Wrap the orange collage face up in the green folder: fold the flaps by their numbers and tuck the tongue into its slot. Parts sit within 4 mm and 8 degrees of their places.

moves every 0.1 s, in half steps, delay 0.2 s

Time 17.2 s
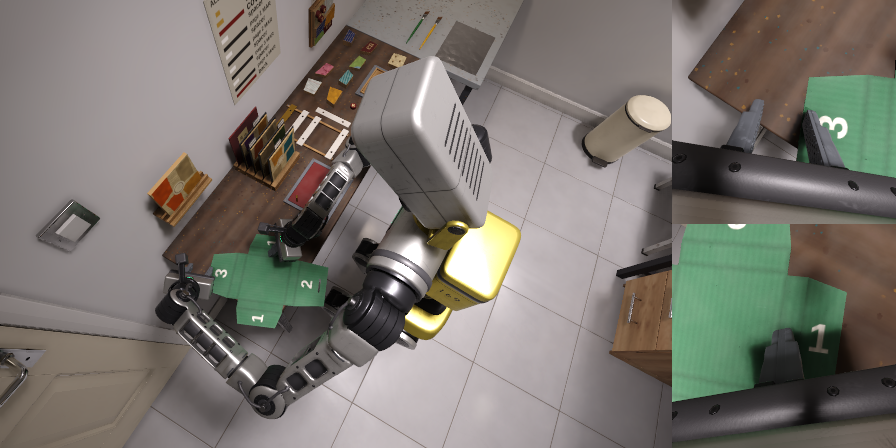C567 R467742322451586489478500598000e533700389 L419740311494580560598517487044e480703235

R494504499499502498500 L497496500
L509474499
R498504501 L518454497e503492483
L515462497
hold
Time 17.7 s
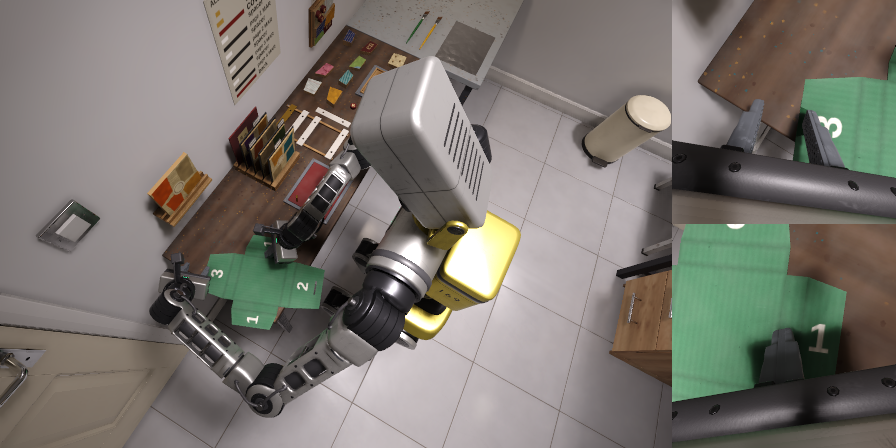C567 R466742322451587490480500598000e532700388 L419735311494579561597518486044e479701234

R498504501500500500500
hold
hold
hold
hold
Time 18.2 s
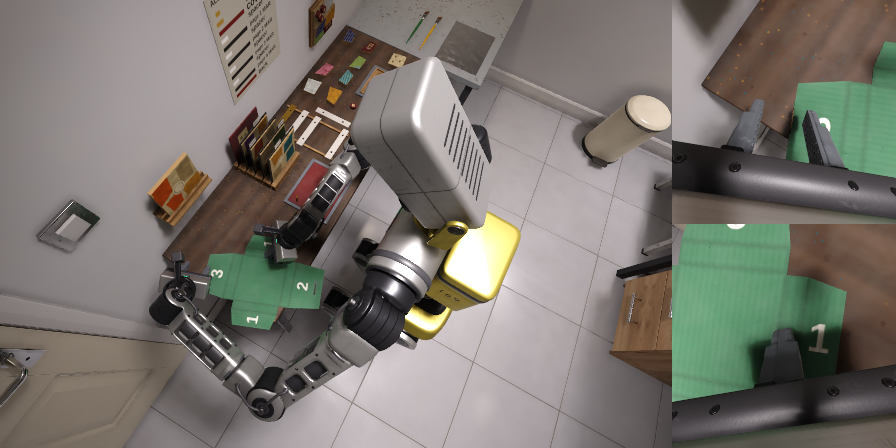C567 R466742322451586489480500598000e532700388 L420733310494579561597518486044e479701233

hold
R498500501 L509462516496504501500
R498496501 L517424532492510503500
R500492500 L520404539492512506500
R503488500 L522408538493512505500
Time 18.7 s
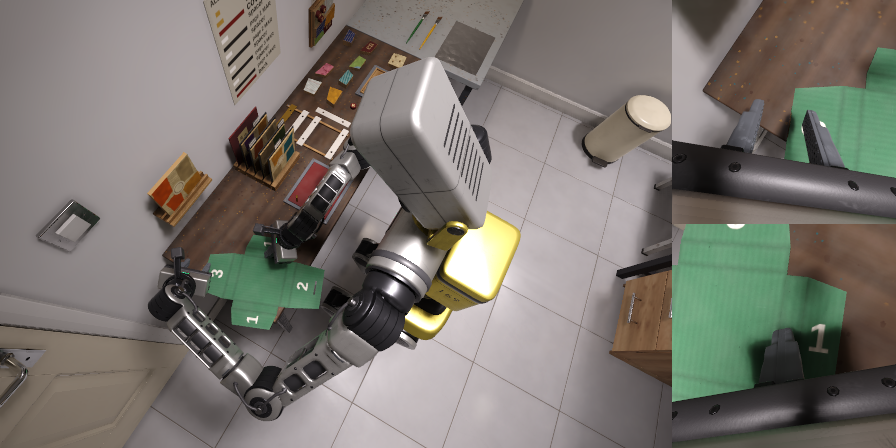C567 R466741322451587490480500598000e532700388 L422725314496581559597518482044e476699235

R505490504 L522406538493512505500
R507494510500498500500 L522406538493514505500e460472548
R511496512 L522408538491514504500
R514498512500498500500 L522408538491512504500
R515502514500496500500 L520406539493512505500e461450549
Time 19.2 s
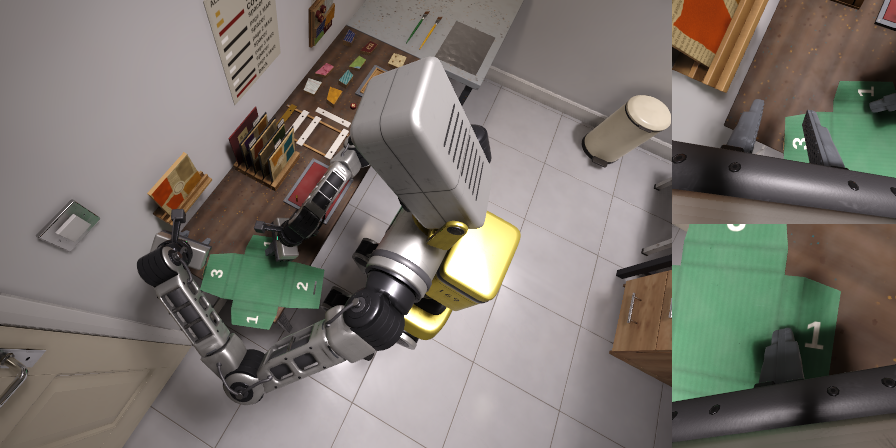C567 R467739323451587489479500598000e533699390 L428700324498585553593521470044e466691245

R518502515 L520408539493512505500e462430536
R515502514500498500500 L520408539493512505500e463412531
R514502512500498500500 L518410539493512505500e469406532
R509506509 L504416544495512503500e475410544
R506508505500498500500 L486426549495510503500e482414551
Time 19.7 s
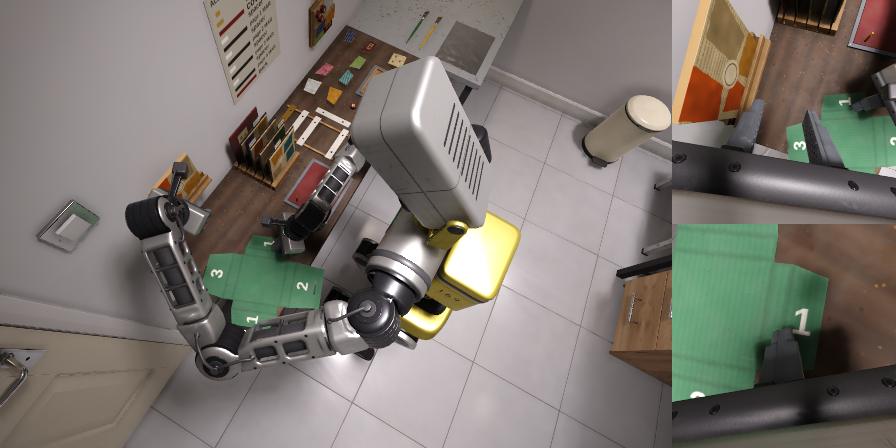C567 R471740327451586488476500597000e536700395 L433676334500588547588522458044e456671256

R502508503 L461450549497508502500e490434556
R500508500 L443476547498504501500e494456565
R499508498 L429496545
R500506500 L431504541
R500504500 L454506525
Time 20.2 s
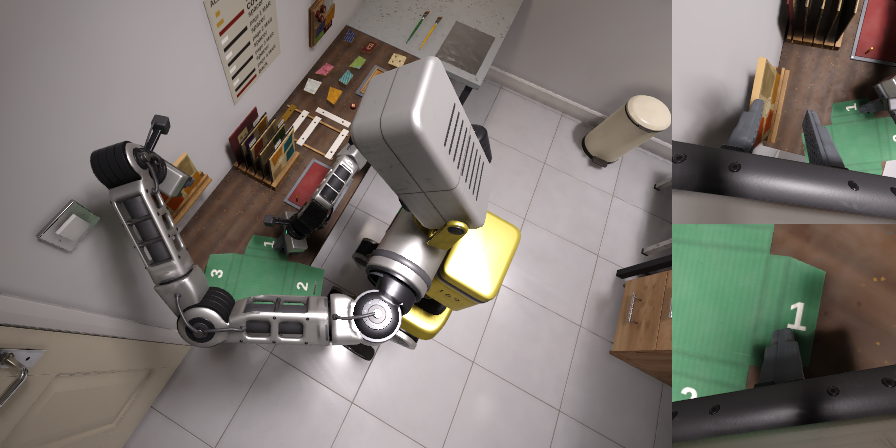C567 R472742328451586488475500597000e537700396 L422665347502590544585522452044e454655272

hold
hold
hold
hold
L500522500
